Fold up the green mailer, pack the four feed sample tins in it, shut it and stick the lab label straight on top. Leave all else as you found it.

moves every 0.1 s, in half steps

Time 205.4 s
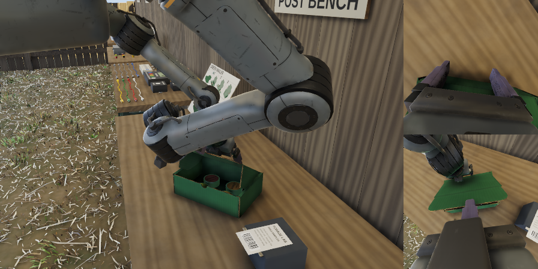C524 R492602446541567562584500445000e529537362 L513641498526588540584500446094e442526482

R500526503
R497534500
R497542498
R496552499e482518494
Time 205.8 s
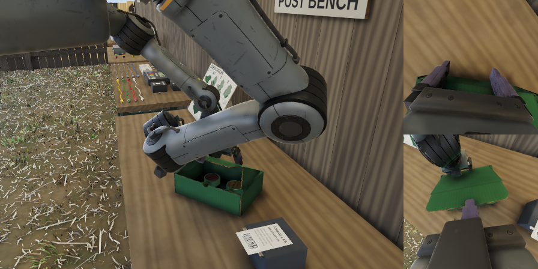C524 R491609445540567562584500445000e526541360 L513641499526587541584500446094e443526482

R500556503e482518494
R506552512 L495508486
R513548520
R515546526
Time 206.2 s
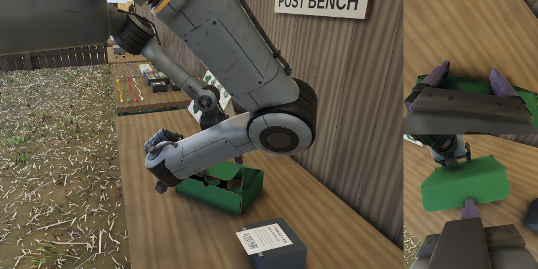C524 R491620446540567562584500445000e522545358 L514640500526587542584500447094e443526482

R513546525
R515536524
R513526520
R508512513
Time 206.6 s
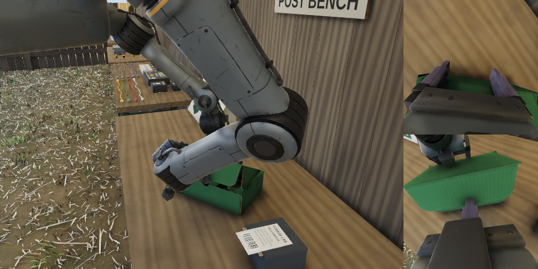C524 R494628450540567562584500445000e518547358 L513640499526587541584500447094e442526482

hold
hold
hold
R509504517500498500500e503496510
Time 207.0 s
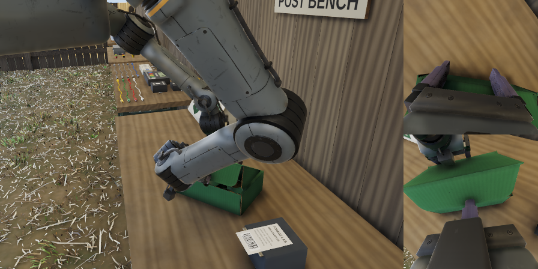C524 R495629451541567562584500445000e518548358 L513640499526587541584500447094e442526482

R519508532500496500500e502496514 L497510490500502500500
R513510525 L500514503506502495500
R504514508 L504520515514500491500
R498512496 L505524519520500487500
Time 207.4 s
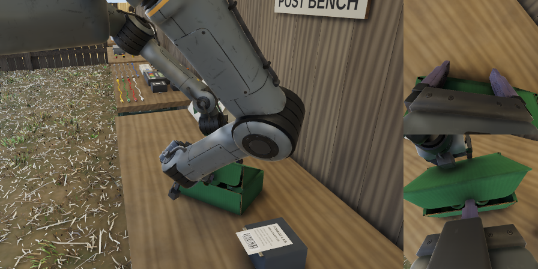C524 R497631456540567563585500447000e518548360 L515640501529584546584500446094e442526482

R495506494 L502528517520500487500
R493504492 L496528505
L497520498505500496500
L497510498
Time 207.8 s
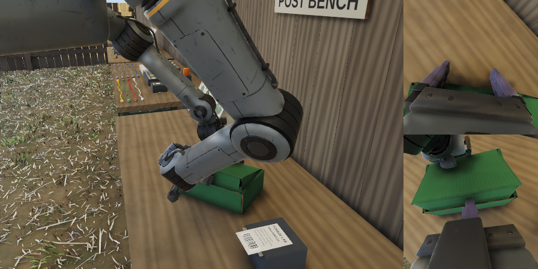C524 R496632455539567563585500447000e517548360 L516642504533579552585499447094e442529479

hold
R500496497499500502500
R496480489491500506500
R492460484482498511500
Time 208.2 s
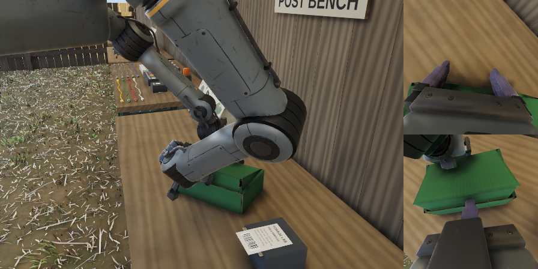C524 R496630454538570561585500447000e519547358 L516643504533579552585499447094e442529479

R500448500475498516500
R511450521472500517500
R524482538475500513500
R525520539480500513500 L497506498503500500500
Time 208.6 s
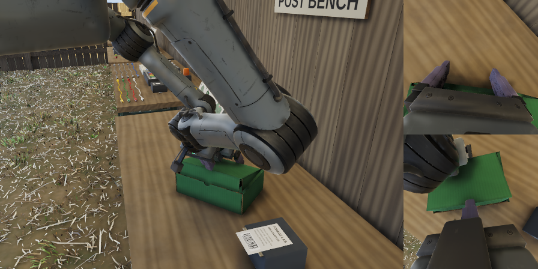C524 R499621458529583547585500447000e517549353 L516643504533579552585499447094e442529479

R516548522484500511500 L494492495492500507500
R506556509488500509500 L491474488480500513500
R507552508495500504500e488504526 L492448484472500517500e502446550
R504538505e498498519 L496430492471500518500
